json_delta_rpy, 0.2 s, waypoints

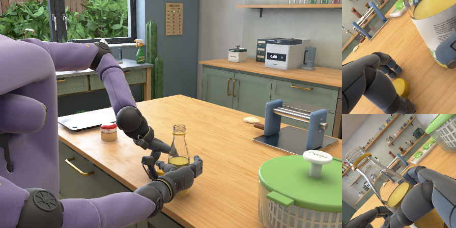R 470 287 83, -23 97 -5, 97 23 0, 83, tips 17 -12 104, 26 92 106, 7 92 106. L 419 370 14, 1 -1 -100, -82 -57 0, 62, tips 17 -2 105, 26 -79 106, 7 -79 106. Camera 530 -578 480, -9 95 -29, 100 9 1

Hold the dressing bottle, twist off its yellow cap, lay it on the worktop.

{"right": {"position": {"x": -0.2, "y": -1.2, "z": 0.1}, "thumb": {"thumb_x": 0.1, "thumb_y": 0.1, "thumb_z": 0.3}, "index": {"index_x": 0.0, "index_y": 0.7, "index_z": -0.1}, "middle": {"middle_x": 0.0, "middle_y": 0.7, "middle_z": -0.6}}, "left": {"position": {"x": -0.3, "y": 0.2, "z": 0.2}, "rotation": {"roll": -0.1, "pitch": 0.1, "yaw": 0.1}, "thumb": {"thumb_x": 0.1, "thumb_y": -1.3, "thumb_z": 0.1}, "index": {"index_x": 0.0, "index_y": 2.5, "index_z": 0.4}, "middle": {"middle_x": 0.0, "middle_y": -7.0, "middle_z": -0.6}}}
